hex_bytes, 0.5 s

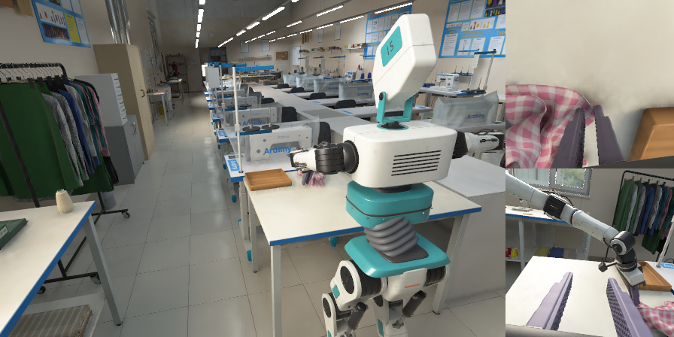R 586 490 1359, -97 22 -7, -7 0 100, 51. L 292 726 1547, -14 90 42, -95 0 -31, 15. Base. Camera 743, -2 37 93, 100 5 0

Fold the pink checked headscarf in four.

8008008008008008009908067E57FE8037FD7FDF00800800800
